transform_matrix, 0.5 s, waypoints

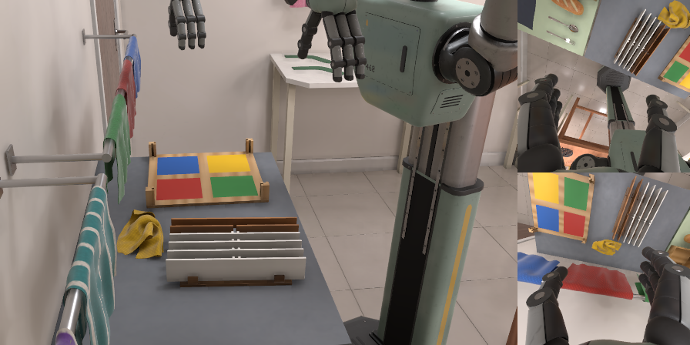R 560 -225 518, 0 0 -100, 2 100 0, 112, tips 0 -66 146, 23 64 147, 0 64 147, -23 64 147. L 445 197 551, 0 0 -100, 0 -100 0, 126, tips 0 76 145, 23 -74 147, 0 -74 147, -23 -74 147. Base. Camera 993 1001 800, -42 -79 -44, -89 45 3
right matrix: -1.000 0.023 -0.005 0.560 0.023 1.000 -0.004 -0.225 0.005 -0.004 -1.000 0.518; gripper: 0.112; thumb: 0.000 -0.066 0.146; index: 0.023 0.064 0.147; middle: 0.000 0.064 0.147; ring: -0.023 0.064 0.147
left matrix: 1.000 0.001 -0.003 0.445 0.001 -1.000 0.000 0.197 -0.003 0.000 -1.000 0.551; gripper: 0.126; thumb: 0.000 0.076 0.145; index: 0.023 -0.074 0.147; middle: 0.000 -0.074 0.147; ring: -0.023 -0.074 0.147
base: 0.000 0.000 0.000

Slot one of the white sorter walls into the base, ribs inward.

right matrix: -0.996 0.088 0.001 0.562 0.088 0.996 0.003 -0.178 0.000 0.003 -1.000 0.448; gripper: 0.080; thumb: 0.000 -0.053 0.145; index: 0.023 0.043 0.146; middle: 0.000 0.043 0.146; ring: -0.023 0.043 0.146
left matrix: 1.000 0.000 -0.001 0.444 0.000 -1.000 0.000 0.197 -0.001 0.000 -1.000 0.552
